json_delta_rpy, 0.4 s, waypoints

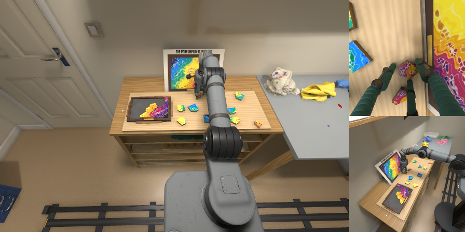R 747 -31 40, 5 -1 -100, 82 58 3, 57. Base. Camera 12 167 813, 58 -2 -82, -3 -100 0

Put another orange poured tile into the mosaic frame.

{"arm": {"position": {"x": 0.0, "y": 0.1, "z": 0.1}, "rotation": {"roll": -0.1, "pitch": -0.2, "yaw": 0.3}, "grip": 0.28}, "base": {"forward": 0.0, "left": -0.4, "turn_left": 0.0}}
